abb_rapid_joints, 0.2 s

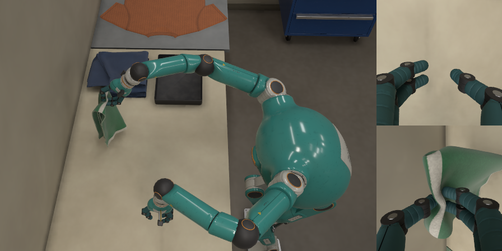R joints 139 45 -82 44 -98 71 33, 804 -160 287, 67 -1 -74, -74 0 -67, 4, tips 0 -9 144, 12 11 145, -12 12 145. L joints 147 82 -107 93 108 -82 -144, 577 310 158, 17 1 -99, 99 -2 17, 31, tips 0 24 145, 12 -23 147, -12 -23 146. Torso joints 339. Base. Camera 457 950 1651, 0 -58 -81, -100 0 0
T_ROB_R: MoveAbsJ [138.7,44.6,-82.2,44.4,-98.3,71.0,32.6], vmax, fine, tool0;
T_ROB_R: g_MoveTo 4.0;
T_ROB_R: Set_thumb [0.0,-9.2,144.3];
T_ROB_R: Set_index [11.5,11.5,145.5];
T_ROB_R: Set_middle [-11.5,12.3,145.4];
T_ROB_L: MoveAbsJ [147.4,82.2,-107.5,92.6,108.2,-81.6,-144.5], vmax, fine, tool0;
T_ROB_L: g_MoveTo 30.6;
T_ROB_L: Set_thumb [0.0,24.5,145.3];
T_ROB_L: Set_index [11.5,-23.4,146.7];
T_ROB_L: Set_middle [-11.5,-23.0,146.5];
Set_torso [339.4];
Set_base [0.0,0.0,0.0];

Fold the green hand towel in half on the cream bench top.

T_ROB_R: MoveAbsJ [138.1,41.9,-81.9,38.8,-98.8,67.8,29.4], vmax, fine, tool0;
T_ROB_R: g_MoveTo 0.0;
T_ROB_R: Set_thumb [0.0,4.7,137.4];
T_ROB_R: Set_index [11.5,0.5,141.4];
T_ROB_R: Set_middle [-11.5,2.5,141.9];
T_ROB_L: g_MoveTo 30.3;
T_ROB_L: Set_thumb [0.0,24.3,145.2];
T_ROB_L: Set_index [11.5,-23.2,146.7];
